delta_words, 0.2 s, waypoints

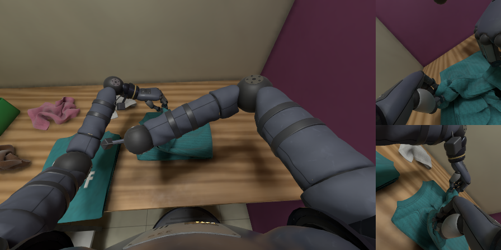R -129 517 288, 10 100 1, -11 0 99, 0, tips 16 39 124, 22 51 126, 3 46 124, -13 47 121, -28 49 109. L -117 521 460, 34 94 2, -92 34 -20, 0, tips 18 -42 123, 19 -59 125, 3 -51 127, -13 -48 122, -28 -49 110. Base. Head -5 54. Camera 609, 0 81 58, 100 0 0

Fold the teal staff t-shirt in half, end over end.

R left 5 down 20 near 2 tipright 1t505539478i496475487m503491495l500500500 L left 6 down 17 tipright 2t503467481i501521491m502516491r500500500l500500500 B500500500
